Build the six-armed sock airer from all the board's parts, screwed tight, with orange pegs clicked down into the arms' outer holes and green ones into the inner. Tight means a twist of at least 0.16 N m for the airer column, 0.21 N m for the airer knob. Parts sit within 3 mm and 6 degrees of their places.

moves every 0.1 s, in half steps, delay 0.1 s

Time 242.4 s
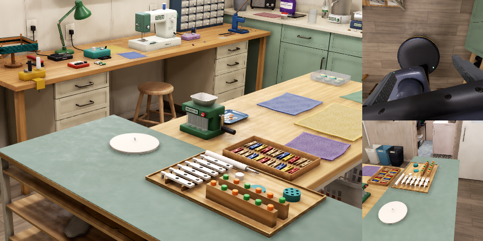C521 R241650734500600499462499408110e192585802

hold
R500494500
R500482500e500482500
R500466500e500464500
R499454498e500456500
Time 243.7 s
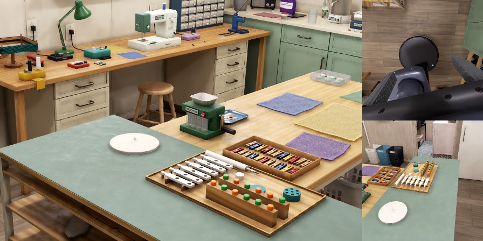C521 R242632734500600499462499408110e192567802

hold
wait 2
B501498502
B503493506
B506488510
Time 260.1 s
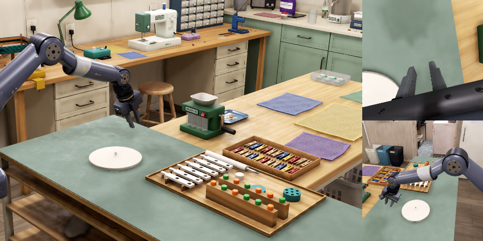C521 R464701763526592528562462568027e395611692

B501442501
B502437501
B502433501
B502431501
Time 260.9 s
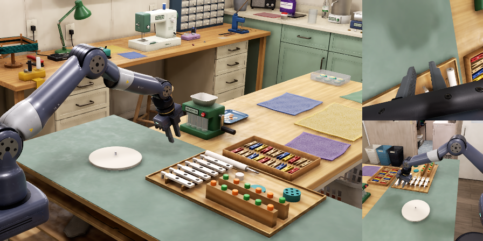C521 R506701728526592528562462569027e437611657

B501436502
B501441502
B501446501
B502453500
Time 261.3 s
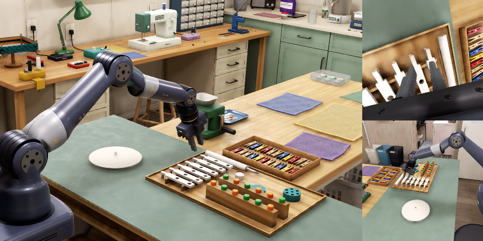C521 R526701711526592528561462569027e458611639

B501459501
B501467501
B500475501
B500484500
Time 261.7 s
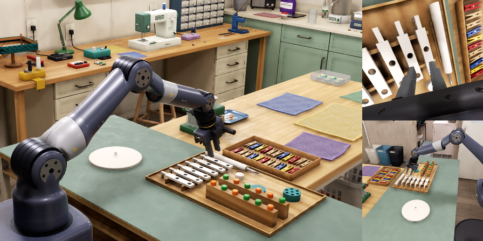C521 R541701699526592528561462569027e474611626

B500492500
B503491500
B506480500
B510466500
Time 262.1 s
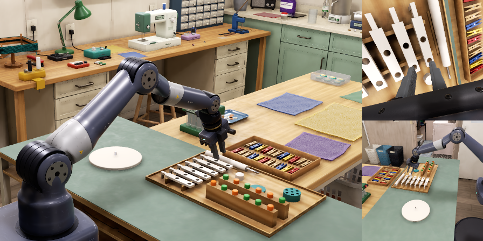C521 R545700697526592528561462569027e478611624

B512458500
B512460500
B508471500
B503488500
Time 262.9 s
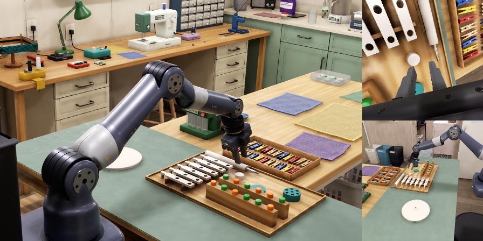C521 R562700688526592528561462569027e494611616

hold
hold
hold
R500500513
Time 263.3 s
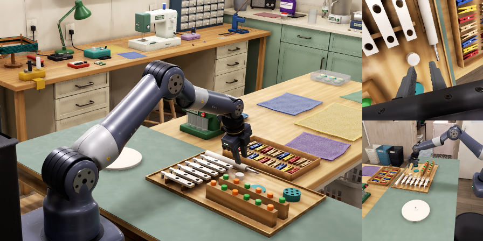C521 R562701688526592528561462569027e494611616

R499502531
R500506547
R502508552
R501510546
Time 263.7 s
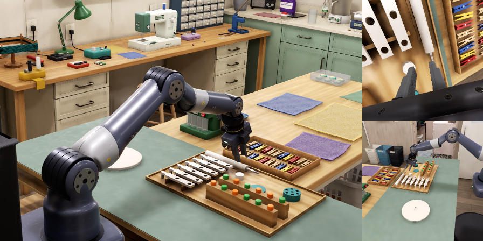C521 R563702698526592528561462569027e495619622

R503510534
R504512522503498501500
R503514512
R502508504500500500500
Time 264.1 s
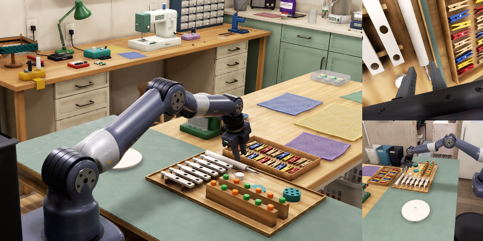C521 R563705703525592529561462569027e495625625

hold
hold
hold
R504516503
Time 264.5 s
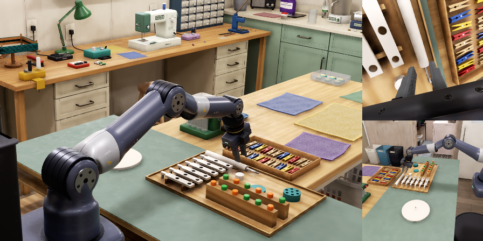C521 R564706703525592528561462570027e496627625

R509532509
R511540510
R511536508
R508532507
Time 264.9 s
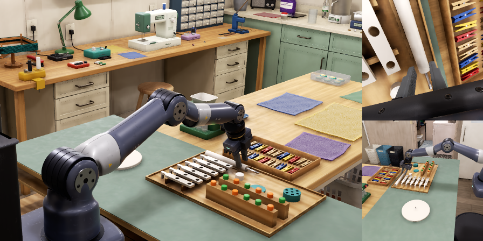C521 R566712706525593528561462570027e497634627

R505526506
R502514504
hold
hold
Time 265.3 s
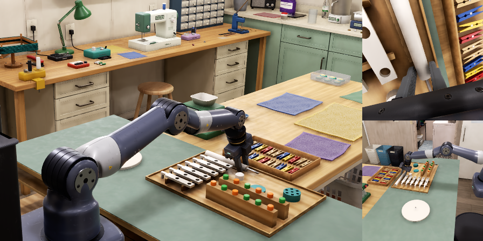C521 R567717707525593528561462570027e498642628

R500500500502500499473
hold
hold
hold
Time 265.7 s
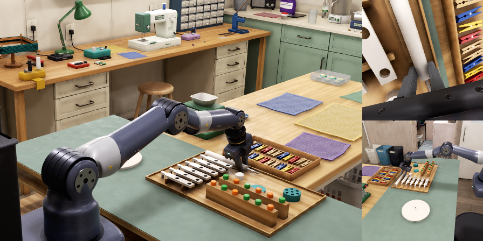C521 R567717707526592529561461569023e498642628

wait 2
R499480498
R496458497499500498500
R479432497494498487500
R454418497485496474500
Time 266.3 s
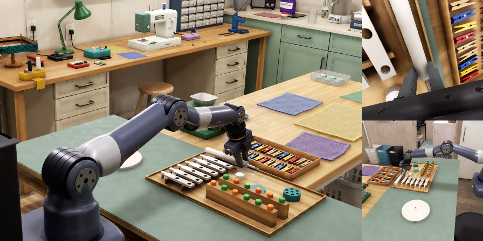C521 R566712707527592528560461570023e498639628

R435408497478494462500
R425406495473494457500
R419402496470496454500
R419404496470496454500
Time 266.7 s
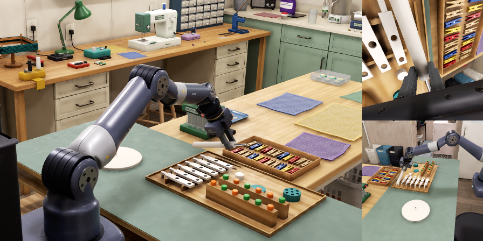C521 R552692707552584514545459579023e483617629

R417404497468496455500
R414404496467498454500
R410408496465498454500
R403414497465498453500
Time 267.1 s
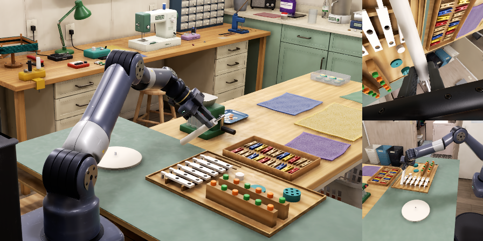C521 R534672706577564498530466589023e465607632

R397428497465500453500
R388444497463502453500
R380462499463504453500
R382484498464506455500
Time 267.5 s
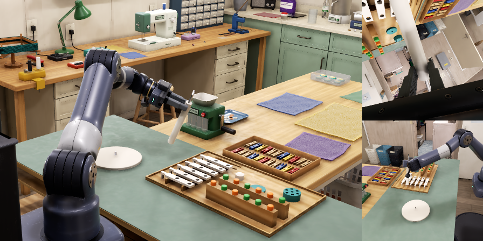C521 R510658707594532485521483596023e449608636

R391512498468506460500
R411536498474506468500
R446560497484504481500
R479570497
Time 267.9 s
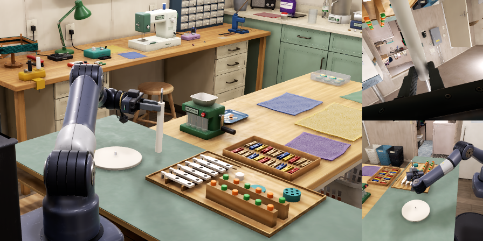C521 R489663707597502477523499597023e436622644

R496558495499500498500
R498538496
R500518496
R501502497
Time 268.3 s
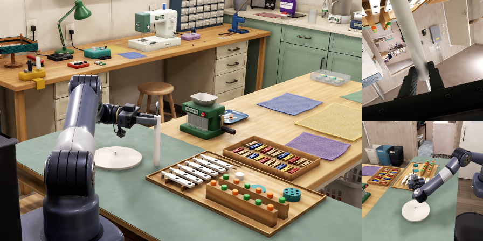C521 R487674707597500477523500597023e434631647

R501498497
hold
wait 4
R502496495
hold
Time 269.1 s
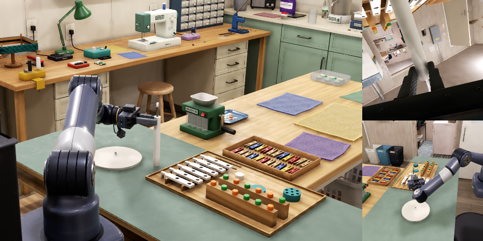C521 R487674707597500477523500597023e434631648

R501498497
hold
R501500497
R500504496
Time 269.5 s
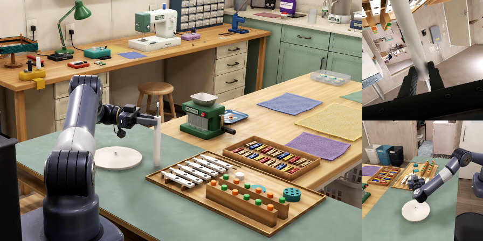C521 R487674707597500477523500597023e435631648

R501508497
R501510497
R501508497
R500508496
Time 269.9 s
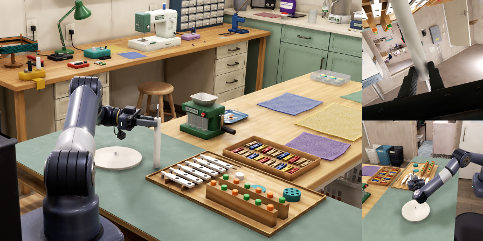C521 R488676707597500477523500597023e435633648

R500508496
R501508497
R501498497
hold
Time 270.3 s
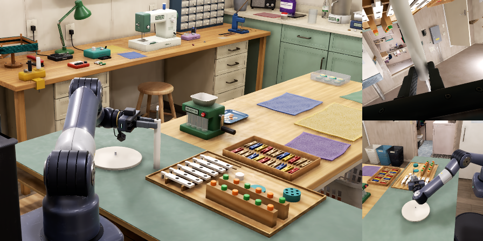C521 R487677707597500477523499597023e435634648

hold
hold
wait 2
R501498497500500500533
hold
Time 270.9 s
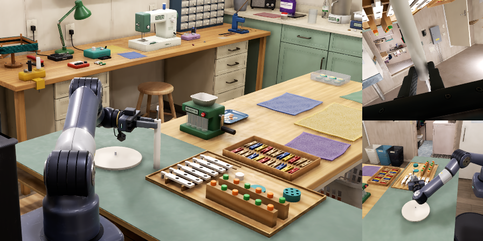C521 R488677707597500477523500597026e435633648

hold
hold
hold
hold
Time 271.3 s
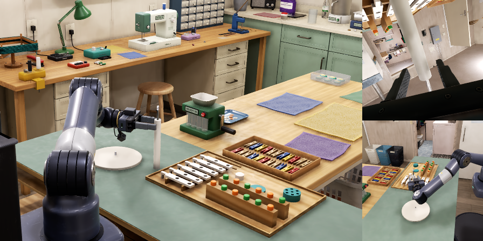C521 R488677707597500477523500597056e435633648

R499498498496500506500
R499498498490500522500
R500498496483498539500
R500500496476494553500
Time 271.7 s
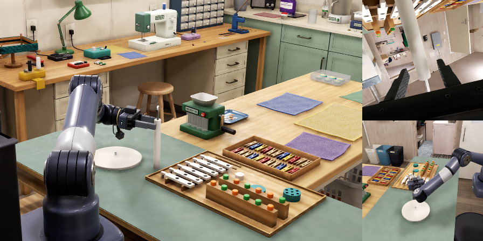C521 R488677707597510477522507597056e435631647

R501500497474490563500
R501500497473484566500
R499500498475480565500
R499500498478476566500
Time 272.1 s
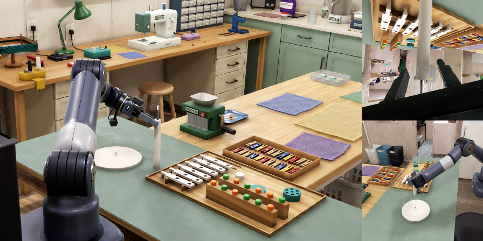C521 R488678707586548480503533594056e438617642

R499500498480472565500
R498498496482468566500
R496500497488466563500
R499498498491464562500
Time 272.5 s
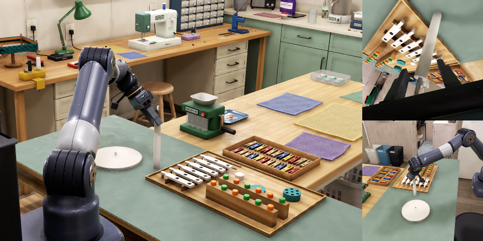C521 R488678707557581487465539585056e445606635

R499500498493460561500
R497500499498458561500
R497498499505460557500
R498498496507464548500
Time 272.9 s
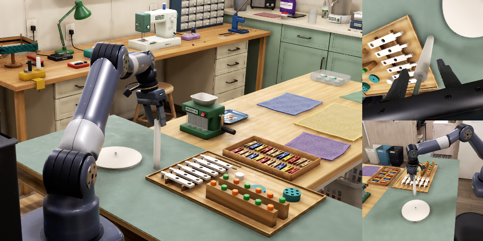C521 R487679707519598495429518568056e455602631

R498498496506474532500
R497498499503488516500
R499498498
hold
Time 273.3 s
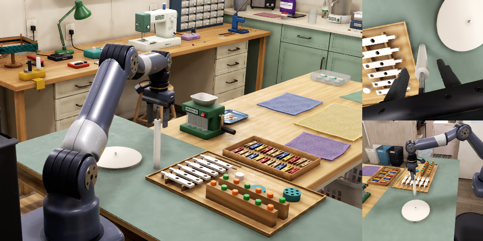C521 R487678708500600500417500556056e462602629

R500498496500500500500
R500498496500500500484
R502500495
R502500495499500498460
R500500496499500498460
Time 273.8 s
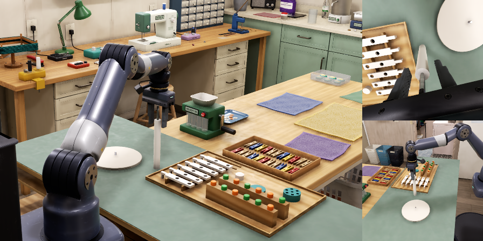C521 R487679707500600500417500556043e462602629

R498498496500500500462
hold
hold
hold
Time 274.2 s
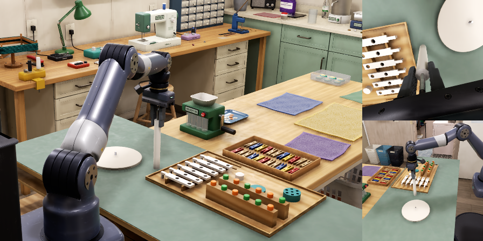C521 R487679707500600499417501556023e462602629

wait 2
R501480497
R499462498
R495450498502498499500
R483450501500496500500
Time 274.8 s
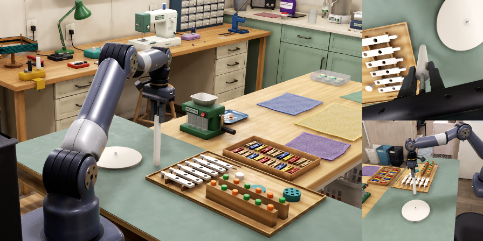C521 R487674707500600499417501556023e462601628

R452458511500490500500
R422472521500484500500
R398480528500480500500
R392484528501480502500
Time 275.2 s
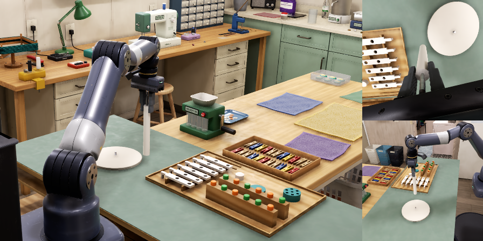C521 R474666711501600499413501549023e457600629

R400488527501482502500
R414490523501484502500
R433496518500486500500
R452498511500490500500
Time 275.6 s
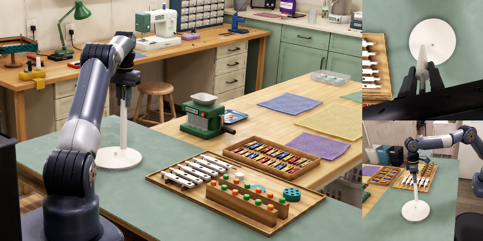C521 R454665717500600499407500537023e447603633

R471506505
R485512500501498502500
hold
hold
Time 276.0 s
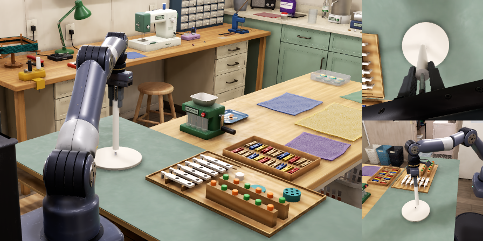C521 R448667719499600499406500533023e444605635

hold
R500498500
R499500503
R498502505
R499502507
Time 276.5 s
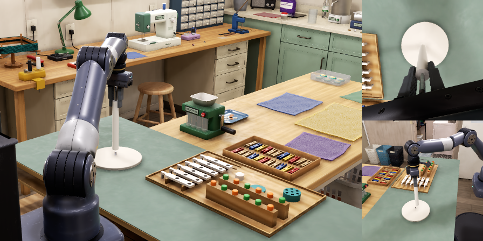C521 R448667720499600499406500533023e444607636

R499504507
R499504507
R498504505
R497504504
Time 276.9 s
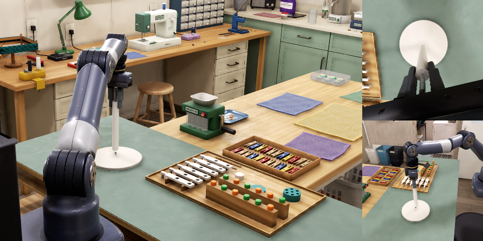C521 R448669722499600499406500533023e444610638

R499504503
R500504500
R502504499499500498500
R501504497
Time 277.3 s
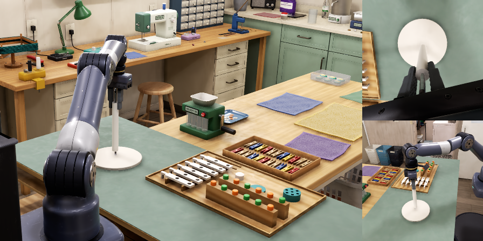C521 R448670723500600499406500533023e443612639

R499506498
R498506496
R500506496
R501506497
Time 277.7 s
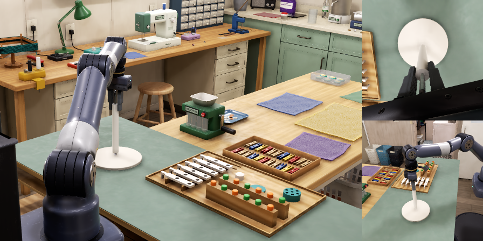C521 R447672723500600499406501533023e443612639

R501506497
R500506496
R501498497
hold
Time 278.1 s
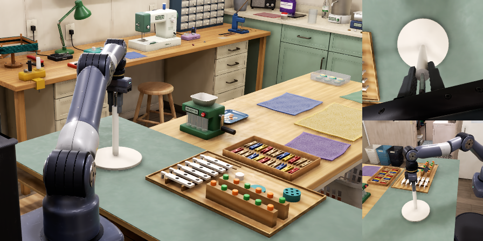C521 R447673723500600499406501533023e443612639

hold
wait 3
R500496500502528499500
R500496500502560499500
R500496500502588499500
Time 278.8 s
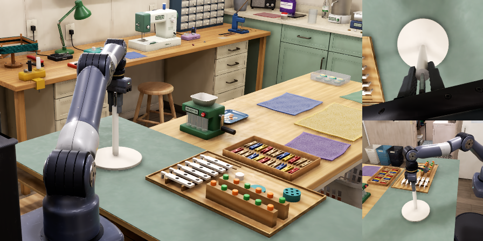C521 R447673723500600499411501546023e443612639

R502496499501608497500
R502496499501614497500
R502496499499616498500
R502496499498618496500
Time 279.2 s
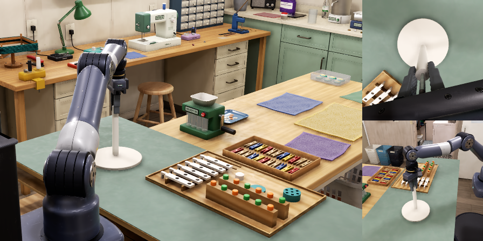C521 R447673723499600500480500598023e444611639

R502496499498618496500
R502496499498618496500
R502496499498612496500
R502496499497588499500
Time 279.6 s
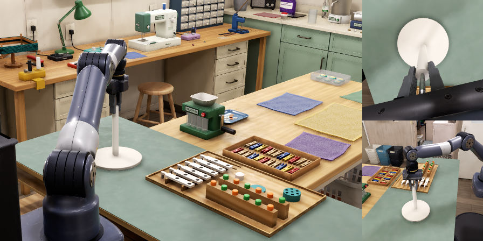C521 R447673723500600500561500579023e443611639

R502496499497558499500
R502496499499542498500
R502496499500540500500
R502496499500540500500
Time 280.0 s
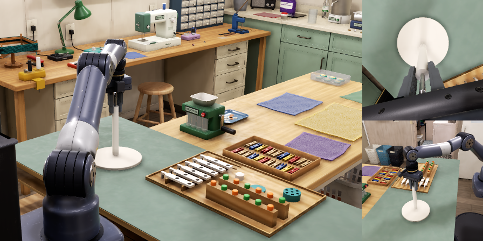C521 R447673723500600500586500552023e443611639

R500496500499544498500
R502496499499570498500
R502496499499602498500
R502496499499614498500
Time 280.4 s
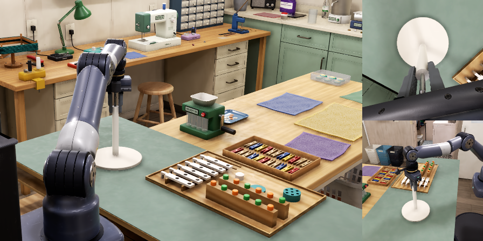C521 R447673723500600500599500513023e443611639

R502496499499618498500
R502496499499616498500
R502496499499618498500
R502496499499618498500
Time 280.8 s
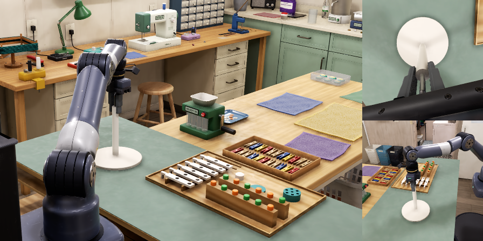C521 R447673723500600500574500433023e443611639

R502496499499618498500
R500496500499618498500
R500496500499616498500
R502496499497618499500
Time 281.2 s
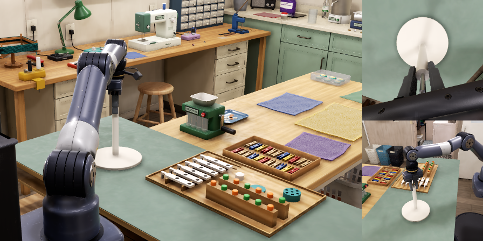C521 R447673723500600500497500400023e444611639

R502496499497614499500
R501496497497584499500
R501496497497556499500
R500496500497544499500
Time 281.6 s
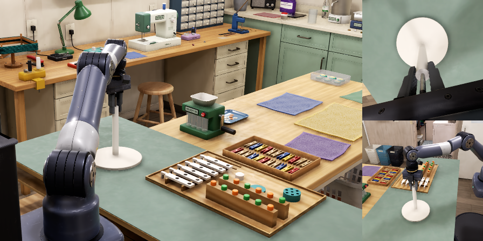C521 R447673723500600500432500426023e443611638

R500496500497540499500
R500496500499538498500
R502496499500542500500
R500496500500554500500
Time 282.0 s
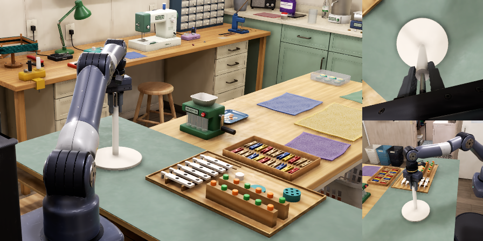C521 R447673723500600500414500450023e443611639

R500496500500558500500
R500496500500540500500
hold
hold
